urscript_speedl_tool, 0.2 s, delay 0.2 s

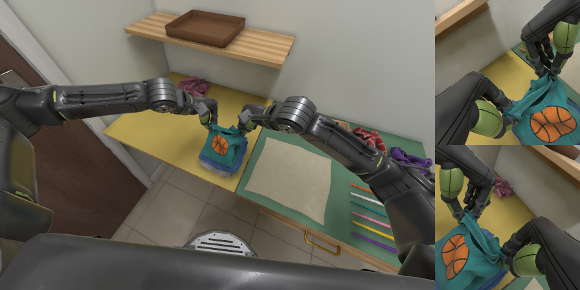R 83 422 363, -24 97 5, -20 -10 98, 0, tips 15 38 126, 20 54 127, 4 52 126, -12 47 122, -28 49 109. L -16 421 387, 22 98 -3, -57 10 -82, 4, tips 14 -32 125, 20 -51 126, 5 -50 127, -13 -47 121, -27 -49 109. Base. Head 6 54. Camera 601, 0 81 58, 100 0 0

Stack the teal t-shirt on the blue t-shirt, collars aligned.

speedl(in_tool([-0.028, 0.026, 0.033, 0.08, 0.02, 0.05]), a=5) # right
rq_move(255) # right
set_thumb([0.000, 0.000, 0.000]) # right
set_index([0.000, 0.000, 0.000]) # right
set_middle([0.000, 0.000, 0.000]) # right
set_ring([0.000, 0.000, 0.000]) # right
set_little([0.000, 0.000, 0.000]) # right
speedl(in_tool([-0.018, -0.039, 0.038, -0.07, 0.00, 0.05]), a=5) # left
rq_move(255) # left
set_thumb([0.000, 0.000, 0.000]) # left
set_index([0.000, 0.000, 0.000]) # left
set_middle([0.000, 0.000, 0.000]) # left
set_ring([0.000, 0.000, 0.000]) # left
set_little([0.000, 0.000, 0.000]) # left
set_base([0.000, 0.000, 0.00])
set_head([0.00, 0.00])
